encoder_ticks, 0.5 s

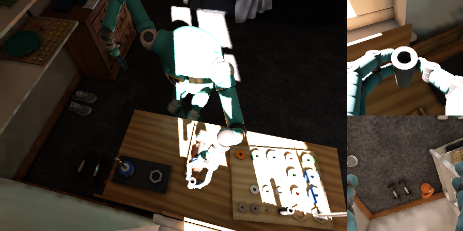R joints 86 147 -76 144 110 -67 -73, 225 -435 190, -1 -1 -100, 0 100 -1, 126, tips 0 -75 146, 12 74 147, -12 74 147. L joints 55 51 23 107 49 -91 95, 622 402 317, 82 -12 -56, -15 -99 1, 25, tips 0 21 145, 12 -20 146, -12 -21 147. Torso joints 403. Base. Camera 775 450 1181, -37 -30 -88, -56 83 -4
3025,3717,1186,3682,3295,1284,1220,126,0,-75,146,12,74,147,-12,74,147,2676,2630,2304,3268,2607,1010,3129,25,0,21,145,12,-20,146,-12,-21,147,403,0,0,2048

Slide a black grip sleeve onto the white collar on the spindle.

3026,3717,1185,3682,3296,1284,1219,126,0,-75,146,12,74,147,-12,74,147,2845,2579,2157,3199,2620,1007,3120,10,0,7,140,12,-10,143,-12,-9,143,403,0,0,2048
